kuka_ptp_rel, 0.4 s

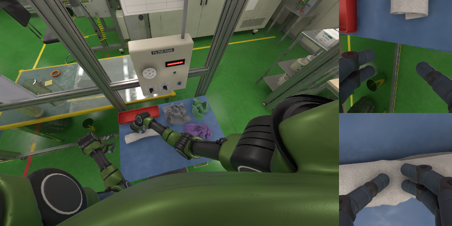R joints -38 17 62 37 -57 114, 455 147 857, 0 0 -100, 0 -100 0, 14, tips 0 -16 145, 12 15 146, -12 14 146. L joints 30 -10 104 -1 -108 -35, 398 348 912, 47 -14 -87, -88 0 -47, 51, tips 0 35 145, 12 -33 146, -12 -33 146. Torso joints 787. Base. Camera 95 -14 1773, 45 -11 -88, -23 -97 0

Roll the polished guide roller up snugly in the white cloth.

R: PTP_REL {A1 -0.97, A2 -1.73, A3 2.47, A4 -0.59, A5 -0.04, A6 1.44}
R: GRIP(15.3)
R: SET_middle({middle_x 0.0, middle_y 1.7, middle_z -0.3})
L: PTP_REL {A1 -0.03, A2 0.06, A3 -0.07, A4 0.00, A5 -0.01, A6 0.03}
L: GRIP(52.0)
